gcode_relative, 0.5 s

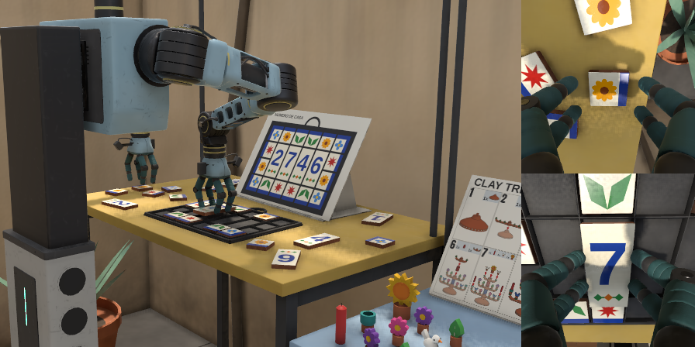R 383 65 34, 0 0 -100, 2 -100 0, 45, tips 19 -30 131, 19 31 131, -19 31 131, -19 -30 131. L 430 504 38, 0 0 -100, 3 100 0, 62, tips 19 39 131, 19 -39 131, -19 -39 131, -19 39 131. Base. Camera -664 -1268 442, 66 73 -19, 74 -67 1

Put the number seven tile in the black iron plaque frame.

T1 G91 G1 X-0.1 Y1.4 Z-4.8 A0.2 B-0.2 C0.0 S54.4
T1 M100 (thumb) 0.0 -15.2 2.0
T1 M100 (index) 0.0 21.8 3.5
T1 M100 (middle) 0.0 21.7 3.9
T1 M100 (ring) 0.0 -20.9 3.9
T2 G91 G1 X0.7 Y0.3 Z-16.9 A0.0 B0.0 C0.0 S31.5
T2 M100 (thumb) 0.0 -13.3 0.0
T2 M100 (index) 0.0 11.7 0.0
T2 M100 (middle) 0.0 11.7 0.0
T2 M100 (ring) 0.0 -12.0 0.0
